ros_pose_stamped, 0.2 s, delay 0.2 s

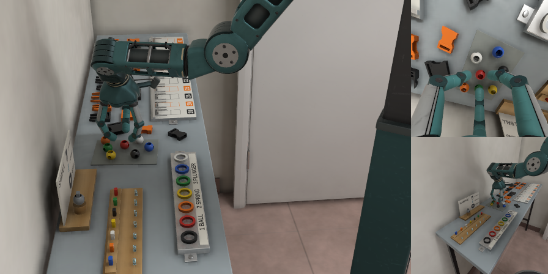R 534 73 47, 0 0 -100, -38 93 0, 36, tips 0 -26 153, 22 13 153, -22 13 153. Base. Camera -186 1033 738, 39 -77 -51, -89 -46 0
pose: {position: {x: 0.5342, y: 0.0734, z: 0.0474}, orientation: {x: 0.191, y: -0.982, z: 0.001, w: 0.002}}
gripper: {position: 0.0357}
thumb: {thumb_x: 0.0000, thumb_y: -0.0264, thumb_z: 0.1525}
index: {index_x: 0.0225, index_y: 0.0130, index_z: 0.1526}
middle: {middle_x: -0.0225, middle_y: 0.0130, middle_z: 0.1525}
base: {forward: 0.0000, left: 0.0000, turn_left: 0.000}

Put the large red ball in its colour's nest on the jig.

pose: {position: {x: 0.5326, y: 0.0752, z: 0.0472}, orientation: {x: 0.424, y: -0.905, z: 0.000, w: -0.001}}
gripper: {position: 0.0360}
index: {index_x: 0.0225, index_y: 0.0136, index_z: 0.1527}
middle: {middle_x: -0.0225, middle_y: 0.0136, middle_z: 0.1526}
base: {forward: -0.0003, left: 0.0000, turn_left: 0.000}
